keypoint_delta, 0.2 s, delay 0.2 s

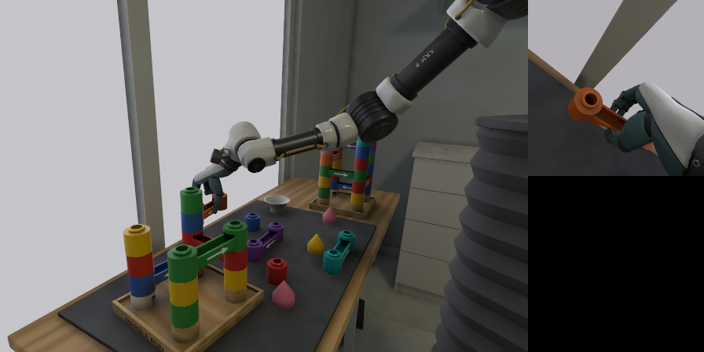R -146 313 785, 0 100 0, -91 -1 41, 25, tips 15 27 124, 24 67 125, 6 68 125, -10 40 59, -21 40 53. Base. Camera 410, 1 27 96, 100 -2 0

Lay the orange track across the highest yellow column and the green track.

R456438425490499514512500485t502517495i499490497m500492497r499502497l500502498 B500500500
